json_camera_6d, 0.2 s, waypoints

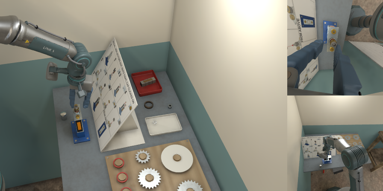R -280 33 1287, -22 68 70, -97 -9 -22, 34. Base. Camera 1145, 4 -68 -73
{"arm": {"position": [-0.280, 0.033, 1.287], "rotation": [0.086, 0.725, -0.683, -0.973, -0.088, -0.216], "gripper": 0.034}, "base": [0.000, 0.000, 0.000]}

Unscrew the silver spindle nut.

{"arm": {"position": [-0.280, 0.034, 1.284], "rotation": [0.085, 0.730, -0.678, -0.973, -0.087, -0.215], "gripper": 0.034}, "base": [0.000, 0.000, 0.000]}
